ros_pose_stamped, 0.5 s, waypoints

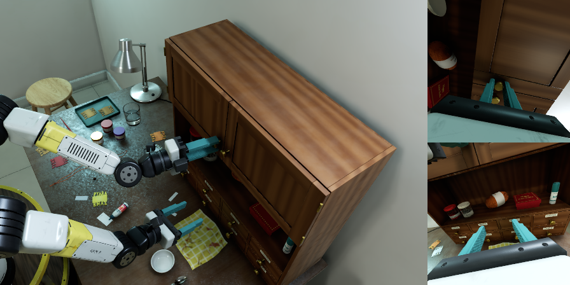R 683 -327 1015, 92 13 -36, 14 -99 0, 70. L 802 -268 1222, 99 -17 1, -1 0 100, 24. Camera 392 -800 1989, 40 53 -75, 82 -57 5
right_pose: {position: {x: 0.6828, y: -0.3274, z: 1.0150}, orientation: {x: -0.822, y: -0.056, z: -0.565, w: 0.040}}
right_gripper: {position: 0.0700}
left_pose: {position: {x: 0.8024, y: -0.2680, z: 1.2220}, orientation: {x: 0.539, y: 0.454, z: 0.456, w: 0.543}}
left_gripper: {position: 0.0237}

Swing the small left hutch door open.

right_pose: {position: {x: 0.6826, y: -0.3273, z: 1.0152}, orientation: {x: -0.822, y: -0.056, z: -0.565, w: 0.040}}
left_pose: {position: {x: 0.7288, y: -0.2530, z: 1.2220}, orientation: {x: 0.591, y: 0.386, z: 0.389, w: 0.592}}
left_gripper: {position: 0.0005}
